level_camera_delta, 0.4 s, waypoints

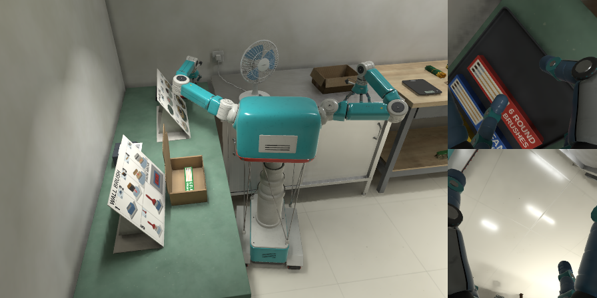R 743 910 1619, 1 100 2, 100 0 -7, 126, tips 0 -73 123, 94 0 110, 0 72 123, -94 0 110. L -238 954 2074, -6 83 55, 99 -1 13, 50, tips 0 31 123, 96 0 108, 0 -32 123, -91 0 113. Base. Camera 1045, -1 60 80, 100 2 0

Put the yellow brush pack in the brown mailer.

R500500500t500500500i503500497m500500500r498500498 L488522500486484496499t500499500i500500500m500500500r495500496 B500500500
